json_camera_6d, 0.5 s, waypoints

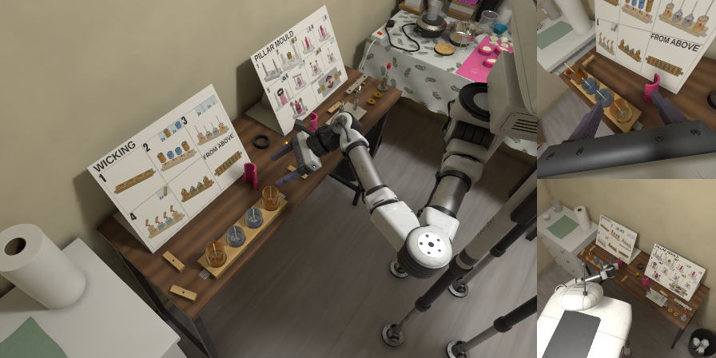R 26 -27 1050, -78 48 41, -16 -78 60, 83. Base. Camera 961, 0 -61 -79
{"arm": {"position": [0.026, -0.027, 1.050], "rotation": [-0.608, -0.406, -0.683, -0.158, -0.781, 0.605], "gripper": 0.083}, "base": [0.000, 0.000, 0.000]}

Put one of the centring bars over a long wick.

{"arm": {"position": [0.081, -0.085, 1.111], "rotation": [-0.558, -0.162, -0.814, -0.558, -0.652, 0.512], "gripper": 0.083}, "base": [0.000, 0.000, 0.000]}
